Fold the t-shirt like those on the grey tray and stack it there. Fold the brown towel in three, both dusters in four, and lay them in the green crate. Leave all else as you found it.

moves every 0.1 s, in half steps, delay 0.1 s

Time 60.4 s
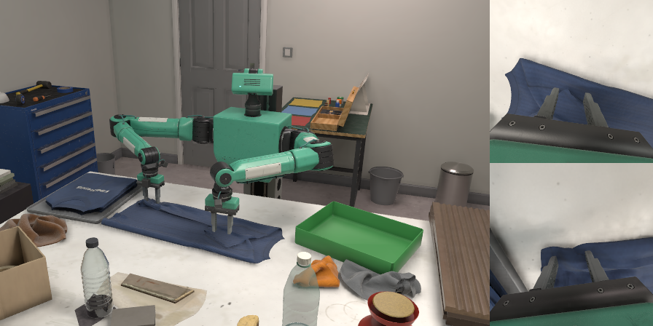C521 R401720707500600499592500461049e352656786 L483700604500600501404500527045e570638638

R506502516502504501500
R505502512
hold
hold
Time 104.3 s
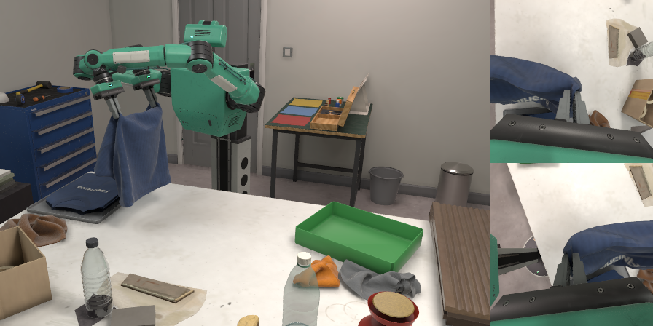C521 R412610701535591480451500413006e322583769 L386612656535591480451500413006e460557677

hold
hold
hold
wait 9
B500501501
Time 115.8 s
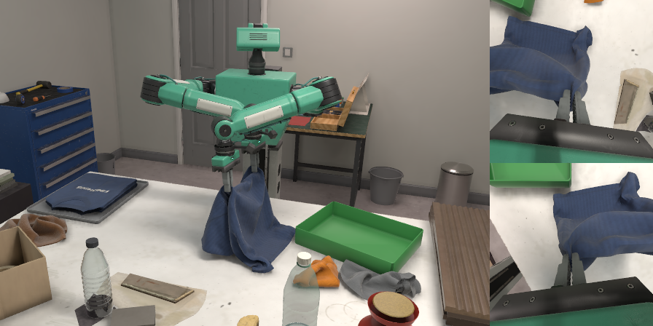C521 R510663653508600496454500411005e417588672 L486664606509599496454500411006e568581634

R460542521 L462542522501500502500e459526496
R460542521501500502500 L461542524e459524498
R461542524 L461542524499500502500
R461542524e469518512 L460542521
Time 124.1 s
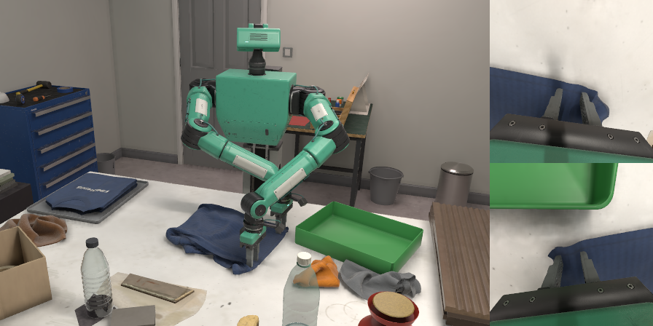C521 R540719644500600500453500411032e456627664 L511720586500600500454500411032e578617631

R498504501 L499504504
R499504502 L499504502
R499504502 L499504502
R498504501500500500494 L499504504500500500495
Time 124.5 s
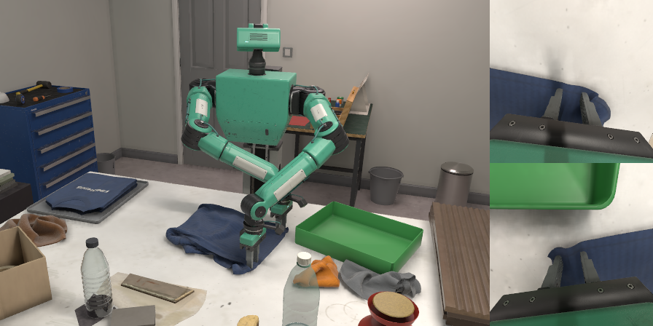C521 R540720643500600500453500411032e457628664 L511722586500600500454500411032e577618631

R498504499 L501504504
R496504499500500500495 L502506507500500500493
R495504496 L502506507
R495504496500500500493 L502504507500500500495
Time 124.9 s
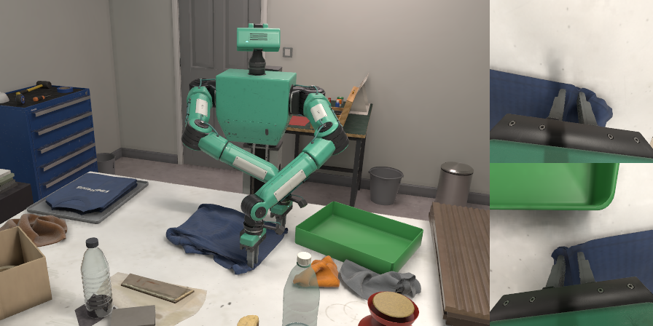C521 R539720643500600500454500411022e456628664 L511722587500600500454500411021e578618631

R495504496 L503504509
R495504496500500500494 L503504509500500500494
R495504496
R495504496500500500494 L502506507501500498497
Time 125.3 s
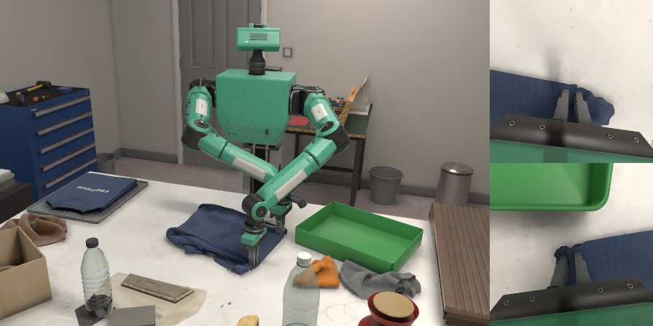C521 R539720642500600500454500411013e456628664 L511722588500600500454500411011e579618631

R495504496 L503504509
R495504496500500500495 L503504509500500500495
R495504496500500500495 L504504507
R497504497 L502504507
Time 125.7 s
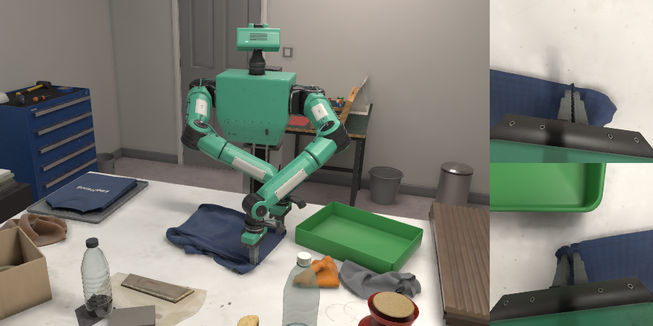C521 R538720641500600500454500411008e456628664 L512722589500600499454500411002e580617631

R496504499
hold
L501506504
hold
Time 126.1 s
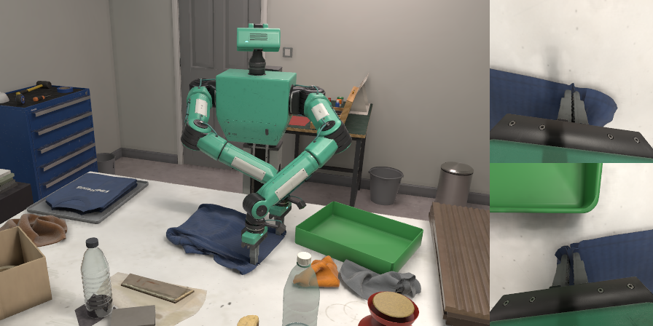C521 R538720641500600501454501411008e456628664 L512722589500600499454499411002e580617631

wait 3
L501504504
R493496502 L496496507
R488486505498500499500 L491484510501500498500
R481474507499500498500 L483468514
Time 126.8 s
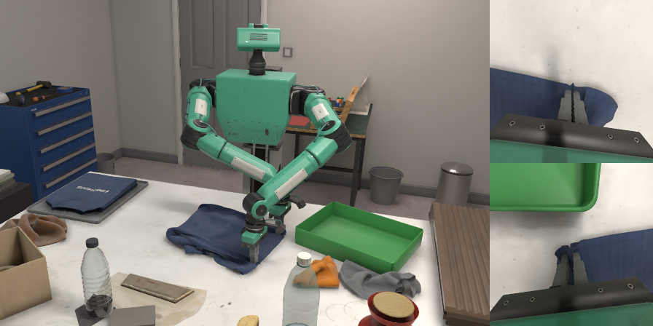C521 R537719641500600500454500411008e454627664 L511721590501600500454500411002e579616631

R476462510499500496500 L478456516499500498500
R471454514 L471448520499500496500
R466450517497500497500 L466446523499500496500
R463448520497500495500 L460446523499500498500
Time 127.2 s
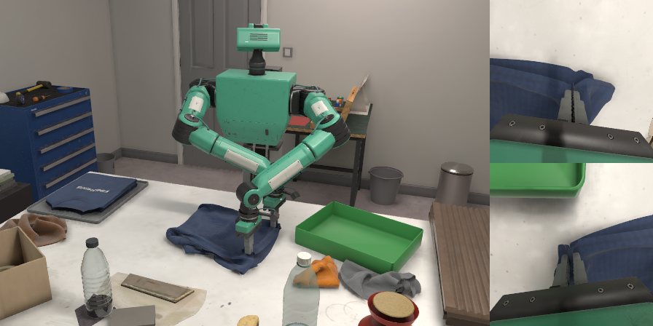C521 R530708644504600498454500411008e445620663 L504709594503600499454500411002e577610630

R458446523499500496500 L455444524497500497500
R453446525499500498500 L454444528497500495500
R450446527497500497500 L452444527
R450446529497500495500 L450448529499500496500
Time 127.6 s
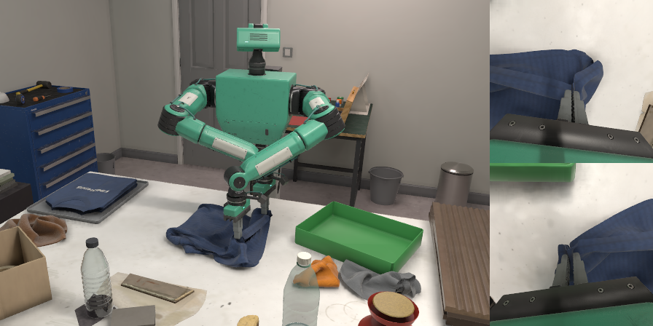C521 R521698648506600496454500411008e431611665 L496699599505600497454500411002e571602630

R450448529499500496500 L448448528e455470505
R450450529499502496500 L450450527499500496500
R452448529499502496500 L450450527497500495500
R452448529499500496500 L450450529
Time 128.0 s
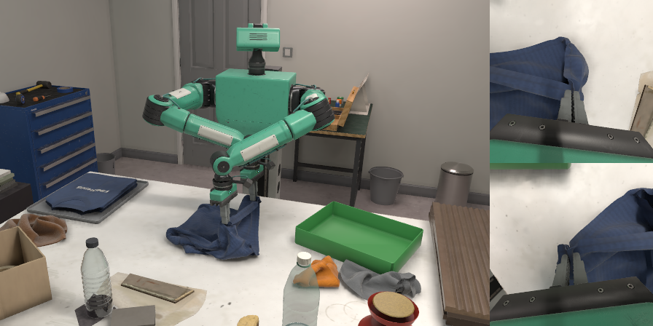C521 R509685655510599495454500411008e417604669 L483686605509599496454500411002e561595632

R450448529499500498500 L450448529499502498500
R450448529497500497500 L450448527499500496500
R452448529497500495500e441468537 L452448527497500495500
R452446527499500496500e442468539 L452448527
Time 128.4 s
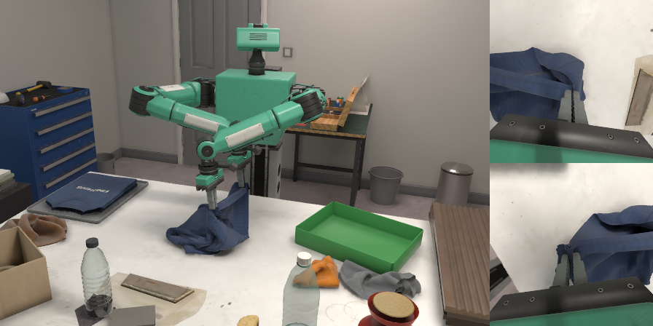C521 R499675660513599493454500411008e403596677 L473677610512599495454500411002e552590635

R455446526499500498500e446470540 L452446527499500498500
R454448528499500498500e443474545 L453446525499500498500
R454448528499500498500e444478548 L455446526499500498500
R452446527499500496500e444478554 L454446528499500498500
